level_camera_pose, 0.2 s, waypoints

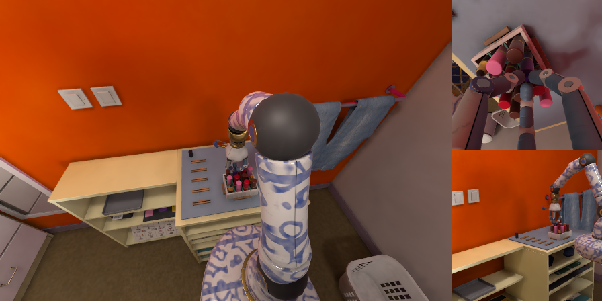R 44 592 451, 0 100 0, 77 0 64, 7, tips 0 -11 147, 10 6 146, -10 6 146. Base. Camera 1551, 0 73 68, 100 0 0
R511648363500600500577500564007t500500500i500500500m500500500 B500500500

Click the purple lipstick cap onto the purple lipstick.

R511648363500600500577500564002t500503499i496498498m504498498
